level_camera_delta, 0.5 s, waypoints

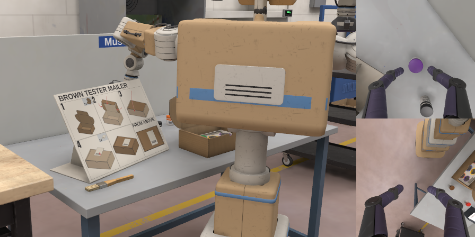R 568 175 1522, 0 100 0, -95 0 32, 52, tips 0 -35 146, 0 34 146. L -223 469 1840, -17 99 -1, -4 0 100, 52, tips 0 34 146, 0 -34 146. Base. Camera 548, 0 25 97, 100 -2 0

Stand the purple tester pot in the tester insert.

R500500500500500500501t500500500i500500500 L501534500500500500501t500499500i500500500 B500500500
